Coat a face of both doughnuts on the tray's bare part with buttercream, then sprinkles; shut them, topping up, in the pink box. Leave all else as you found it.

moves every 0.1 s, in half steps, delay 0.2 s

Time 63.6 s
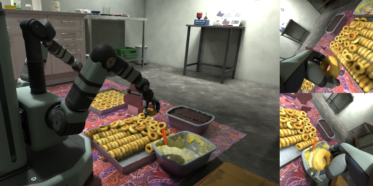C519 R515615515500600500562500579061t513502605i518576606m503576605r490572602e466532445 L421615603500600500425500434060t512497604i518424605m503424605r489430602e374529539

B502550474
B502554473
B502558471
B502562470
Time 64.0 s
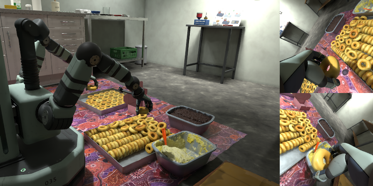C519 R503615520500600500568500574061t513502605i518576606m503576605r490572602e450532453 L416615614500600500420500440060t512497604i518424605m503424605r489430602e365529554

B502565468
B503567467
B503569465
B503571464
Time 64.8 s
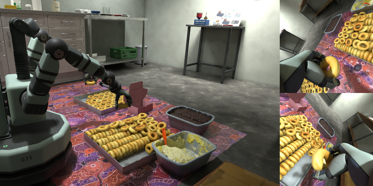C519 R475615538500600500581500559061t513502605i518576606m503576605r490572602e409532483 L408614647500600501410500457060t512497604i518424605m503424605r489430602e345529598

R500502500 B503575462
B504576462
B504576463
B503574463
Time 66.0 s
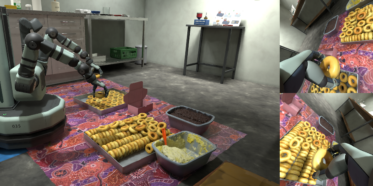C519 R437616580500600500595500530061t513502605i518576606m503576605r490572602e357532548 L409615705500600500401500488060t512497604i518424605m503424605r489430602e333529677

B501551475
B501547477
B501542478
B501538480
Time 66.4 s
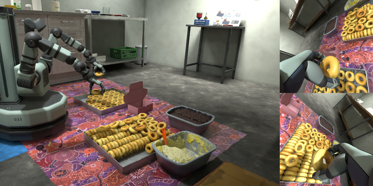C519 R430615592500600500598500522061t513502605i518576606m503576605r490572602e347532567 L412615719500600500400500496060t512497604i518424605m503424605r489430602e334529698

B501534483
B501529486
B500523489
B500519491
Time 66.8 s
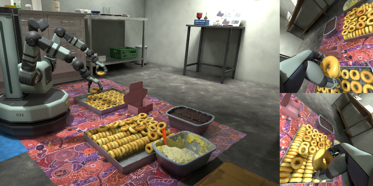C519 R425615601500600500599500516061t513502605i518576606m503576605r490572602e342532580 L415615729500600500400500502060t512497604i518424605m503424605r489430602e336528712

B500514493
B500508496
hold
hold
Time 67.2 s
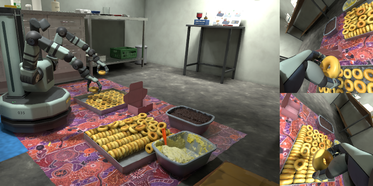C519 R423616606500600500599500513061t513502605i518576606m503576605r490572602e339532588 L416615734500600500400500505060t512497604i518424605m503424605r489430602e337529719

B500500500
B499502499
B496506496
B492512491
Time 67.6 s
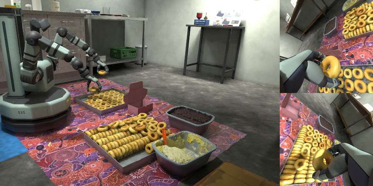C519 R423616606500600500599500513061t513502605i518576606m503576605r490572602e339532588 L416615734500600500400500505060t512497604i518424605m503424605r489430602e337529720

B488518487
B484524483
B479530479
B476535475
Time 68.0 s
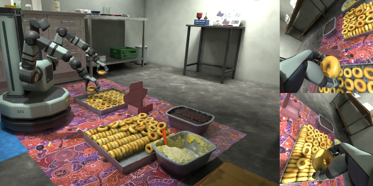C519 R419616608500600500599500511061t513502605i518576606m503576605r490572602e334532592 L415615736500600500400500507060t512497604i518424605m503424605r489430602e336529723

B473540471
B471544468
B468548465
B466552462
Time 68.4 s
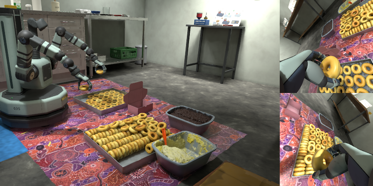C519 R404616613500600500600500504061t513502605i518576606m503576605r490572602e318532603 L409615741500600500401500515060t512497604i518424605m503424605r489430602e329529734

B464555460
B463558459
B461560457
B460561456
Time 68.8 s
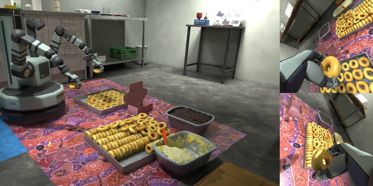C519 R383616623500600500600500493061t513502605i518576606m503576605r490572602e296532622 L402615749500600500403500525060t512497604i518424605m503424605r489430602e322529752

B460561455
B460562455
B460562456
B461560457
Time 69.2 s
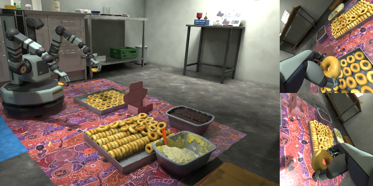C519 R359616637500600500598500480061t513502605i518576606m503576605r490572602e274532648 L395615760500600500407500538060t512497604i518424605m503424605r489430602e316529773

B462559458
B464556459
B465553461
B467550464
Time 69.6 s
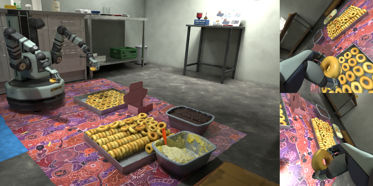C519 R338616655500600500594500467061t513502605i518576606m503576605r490572602e255532676 L389615772500600500413500549060t512497604i518424605m503424605r489430602e313529795

B470546467
B473541470
B476536474
B479531478
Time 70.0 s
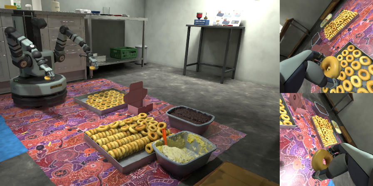C519 R323615669500600500591500458061t513502605i518576606m503576605r490572602e242532702 L386615781500600500418500558060t512497604i518424605m503424605r489430602e312529813

B482526481
B486520485
B490514489
B495508494
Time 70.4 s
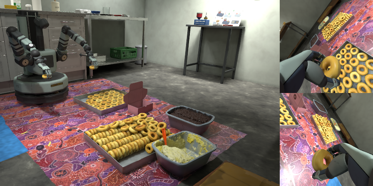C519 R313616683500600500587500451061t513502605i518576606m503576605r490572602e235532719 L384615789500600500423500564060t512497604i518424605m503424605r489430602e313529825

B498504498
B499504499
B499508497
B498514495
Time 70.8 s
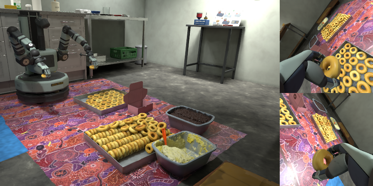C519 R310616686500600500586500449061t513502605i518576606m503576605r490572602e233532724 L384615791500600500425500566060t512497604i518424605m503424605r489430602e313529829

B498520493
B497526491
B496530489
B495535487
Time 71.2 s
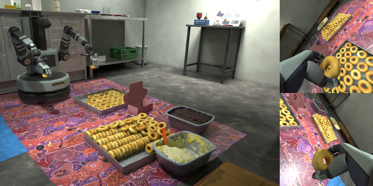C519 R311616690500600500585500448061t513502605i518576606m503576605r490572602e234532729 L386615794500600500425500567060t512497604i518424605m503424605r489430602e316529833

B495540486
B495545484
B494548483
B493552481
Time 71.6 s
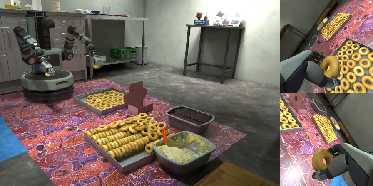C519 R314616701500600500583500445061t513502605i518576606m503576605r490572602e238532743 L393615802500600500428500569060t512497604i518424605m503424605r489430602e324529843

B493556480
B493560479
B493563478
B492566476
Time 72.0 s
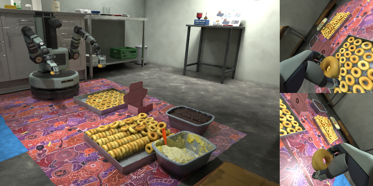C519 R318616717500600500580500440061t513502605i518576606m503576605r490572602e245532763 L403615813500600500432500573060t512497604i518424605m503424605r489430602e336529858

B492569475
B492571475
B492572474
B491573473
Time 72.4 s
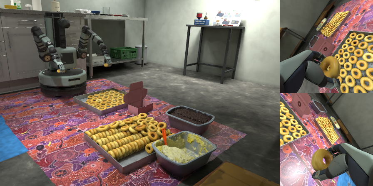C519 R325616736500600500576500435061t513502605i518576606m503576605r490572602e256532787 L417615826500600500437500578060t512497604i518424605m503424605r489430602e353529876

B491575473
B491575474
B492575473
B492575473
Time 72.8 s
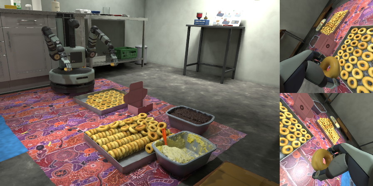C519 R334616755500600500571500430061t513502605i518576606m503576605r490572602e270532814 L431615838500600500443500582060t512497604i518424605m503424605r489430602e374529895

B491575473
B491574474
B492573474
B492571475
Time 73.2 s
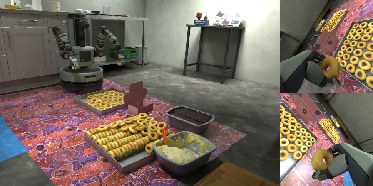C519 R347616778500600500565500424061t513502605i518576606m503576605r490572602e286532840 L451615853500600500450500587060t512497604i518424605m503424605r489430602e397529912

B492569475
B492566476
B492563477
B493560479
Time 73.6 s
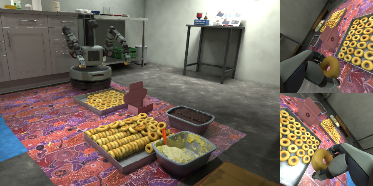C519 R359616797500600500559500419061t513502605i518576606m503576605r490572602e304532863 L469615864500600500457500590060t512497604i518424605m503424605r489430602e419529927

B493557480
B494554481
B494550482
B494545484
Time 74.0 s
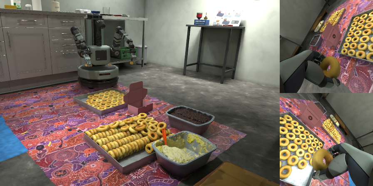C519 R371616813500600500553500415061t513502605i518576606m503576605r490572602e320532882 L485615872500600500463500593060t512497604i518424605m503424605r489430602e439529938

B495540486
B495535487
B496531489
B497526491
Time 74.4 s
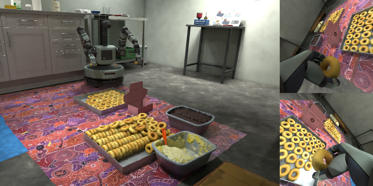C519 R381615824500600500549500413061t513502605i518576606m503576605r490572602e333532895 L497615878500600500468500595060t512497604i518424605m503424605r489430602e455529945

B498521493
B498515494
B498510496
hold
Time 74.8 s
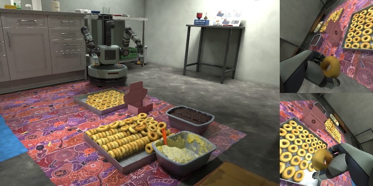C519 R387615830500600500547500412061t513502605i518576606m503576605r490572602e341532903 L505615880500600500470500595060t512497604i518424605m503424605r489430602e464529949

B501506497
B505515492
B510528485
B514539480
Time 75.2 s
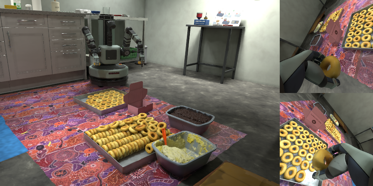C519 R388615832500600500546500411061t513502605i518576606m503576605r490572602e343532905 L507615881500600500471500596060t512497604i518424605m503424605r489430602e467529950

B518549475
B520555471
B522559469
B522560468
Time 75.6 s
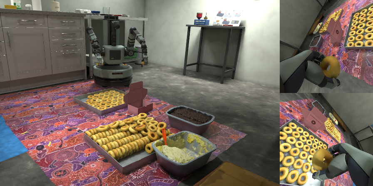C519 R395615833500600500542500409061t513502605i518576606m503576605r490572602e356532909 L516615877500600500476500597060t512497604i518424605m503424605r489430602e482529947

B521558470
B519553472
B516545476
B513536481
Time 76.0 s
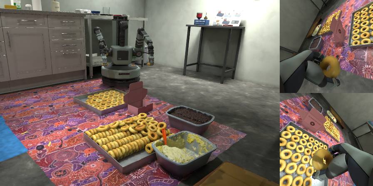C519 R411616834500600500532500405061t513502605i518576606m503576605r490572602e377532913 L535616865500600500486500599060t512497604i518424605m503424605r489430602e505528940

B508524488
B504511494
hold
hold
